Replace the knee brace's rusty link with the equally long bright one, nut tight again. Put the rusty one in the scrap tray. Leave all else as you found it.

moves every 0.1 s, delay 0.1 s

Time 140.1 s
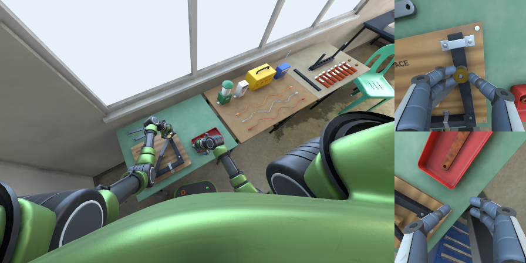C564 R509720318500600500594500466035t500473645i512525646m488525646e564655235 L448736352496600499597504524020t500521644i512484646m488485646e442652267

L501499500500516500500t500484494
L500499500500531500500
L500499500500546500500t500483494i500514495m500516494
L500499500500557500500t500480492i500516494m500518493
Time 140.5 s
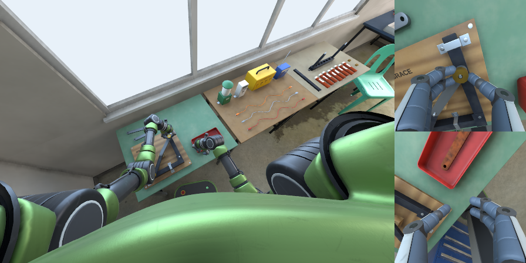C564 R509720318500600500594500466035t500473645i512525646m488525646e565655235 L448736352495600500600505492020t500521644i512484646m488485646e442650273

L501499500500563500500t500478491i500518493m500520492
L501499499500565500500t500476490i500519492m500520491
L501499499500565500500
L501499499499565500500
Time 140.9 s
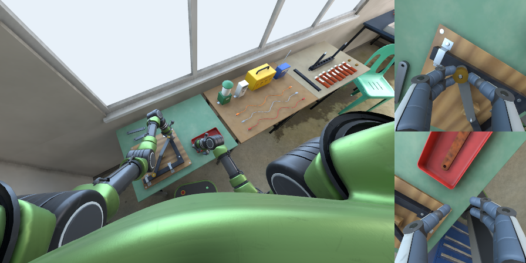C564 R509720318500600500594500466035t500473645i512525646m488525646e565655235 L448736352496600504567505426019t500521644i512484646m488485646e443643284

L501499499499565500500
L501499499499565500500
L501499499499565500500
L501499499499565500500
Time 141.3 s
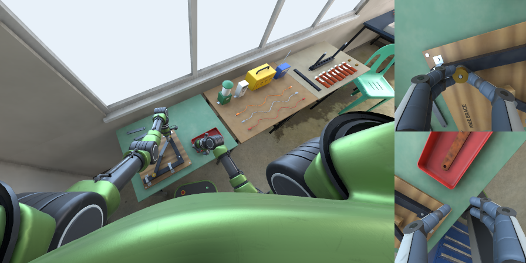C564 R509720318500600500594500466035t500473645i512525646m488525646e565655234 L448736352500600505496505400019t500521644i512484646m488485646e447640290

L501499499499565500500
L501499498499554501500
L501499498500533501500
hold
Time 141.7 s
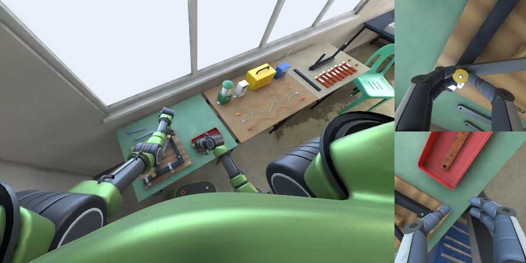C564 R509720317500600500594500466035t500473645i512525646m488525646e565655234 L448736352503600503437504423019t500521644i512484646m488485646e451642286

hold
hold
hold
L501499498500507500500t500471486i500524489m500524489
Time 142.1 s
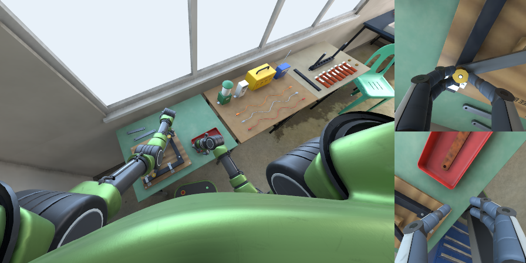C564 R509720317500600500594500466035t500473645i512525646m488525646e565655234 L448736352503600503434504425019t500521644i512484646m488485646e451642285

L501499498500514500500t500470485i500525488m500525488
L501499498500524500500
L501499497500532500500t500470485
L501499497500537500500
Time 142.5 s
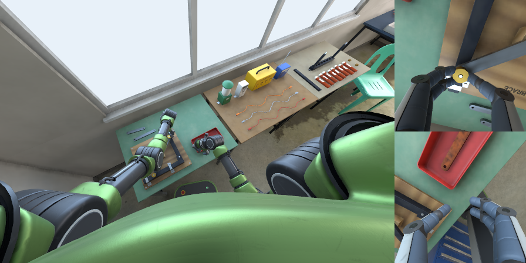C565 R509720317500600500594500466035t500473645i512525646m488525646e565655234 L448736352504600502418504442018t500520644i512484646m488487646e452644282

L501499497500539500500
L501499497500539500500
L501499496500539500500i500527487m500522489
L500499496500539500500
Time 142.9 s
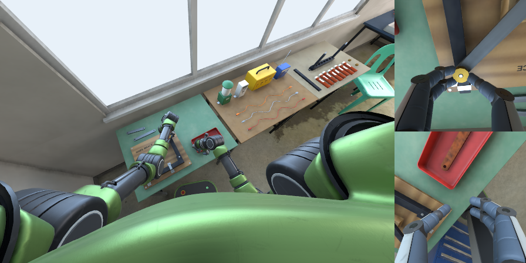C565 R509720317500600500594500466035t500473645i512525646m488525646e565655234 L448736352505600500401505485018t500520644i512484646m488488646e452648274

L500499496500539501500
L500499496500539501500
L500499497501537500500
L499499497501526500500
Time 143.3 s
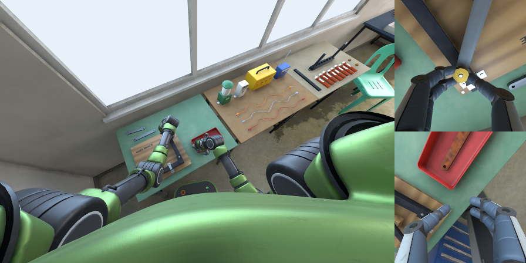C565 R509720317500600500594500466035t500473645i512525646m488525646e564655234 L448736352504600498405504529017t500520644i512484646m488488646e451652266

L499499496501514500500
Li500528486m500520490
hold
hold
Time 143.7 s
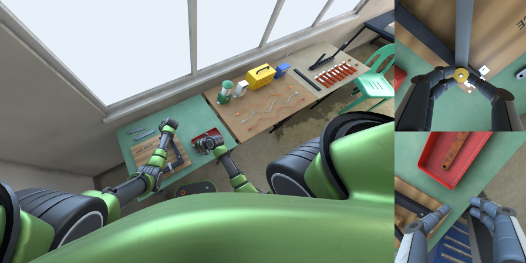C565 R509720317500600500594500466035t500473645i512525646m488525646e564655234 L448736352504600499409504540018t500521644i512483646m488489646e450653264

Lt500477490i500522490m500515493
L498499496t500492497i500508497m500505498
Lt500501500i500499500m500499500
Lt500502500i500498500m500498500
Lt500503500i500497500m500497500
Lt500504500i500497500m500497500
Lt500514501i500487500m500481500
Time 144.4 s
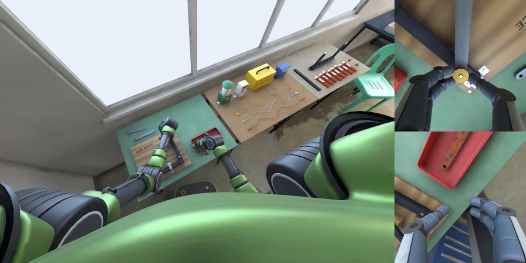C564 R509720318500600500594500466035t500473645i512525646m488525646e564655235 L448735352504600498409504541024t500524644i512480646m488484646e450653264

Lt500512501m500478499
Lt500507501i500490500
Lm500494500
hold
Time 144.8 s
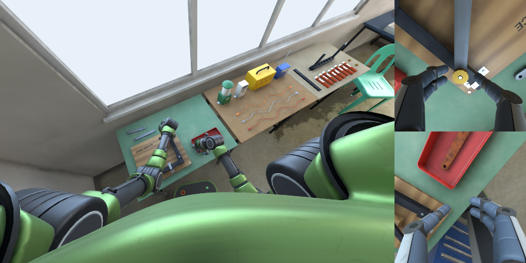C564 R509720318500600500594500466035t500473645i512525646m488525646e564655235 L448736352504600498409504541051t500535645i512469647m488464646e450653264

L500495499m500503501
L500491499
L500487499
L500484499
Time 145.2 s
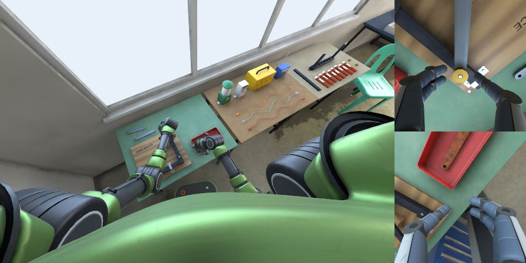C564 R509720318500600500594500466035t500473645i512525646m488525646e564655235 L448734352504600498409504541050t500534645i512468647m488467647e450653263

L500482499
L501479500
L501475500
L500470499
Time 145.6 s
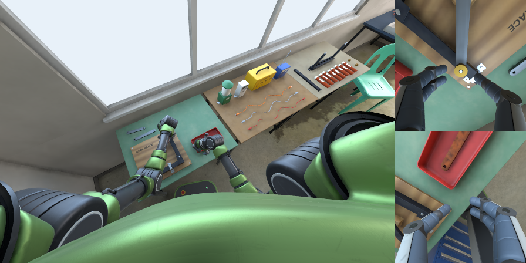C564 R509720318500600500594500466035t500473645i512525646m488525646e564655235 L448728352504600499409504541050t500534645i512468647m488467647e450654262

L500467499
L500465499
L500468499
L500473499
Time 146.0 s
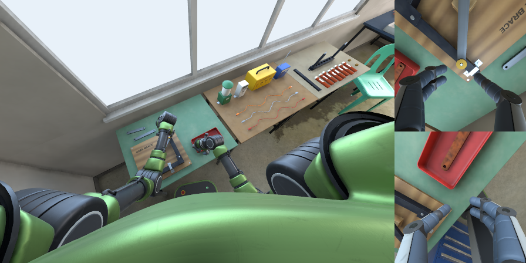C564 R509720318500600500594500466035t500473645i512525646m488525646e564655235 L448716352504600499409504541050t500534645i512468647m488467647e450654260

L500482499
hold
hold
hold
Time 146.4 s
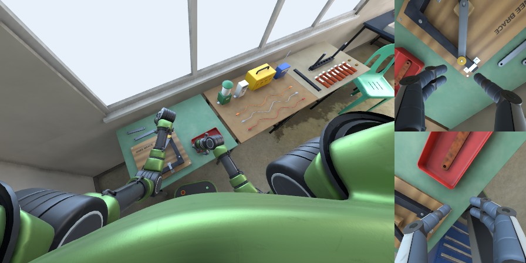C564 R509720318500600500594500466035t500473645i512525646m488525646e564655235 L448711352504600498409504541050t500534645i512468647m488467647e450654260

hold
hold
hold
hold
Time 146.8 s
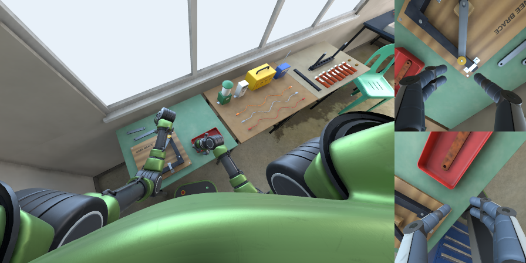C564 R509720318500600500594500466035t500473645i512525646m488525646e564655235 L448711352504600498409504541050t500534645i512468647m488467647e450654260

hold
hold
hold
hold
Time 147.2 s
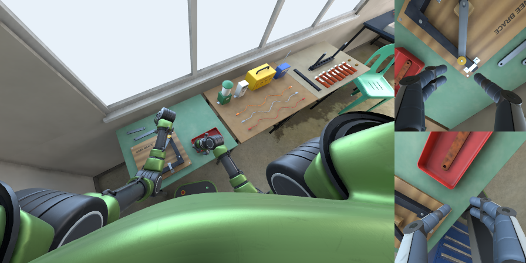C564 R509720318500600500594500466035t500473645i512525646m488525646e564655235 L448711352504600498409504541050t500534645i512468647m488467647e450654260

done
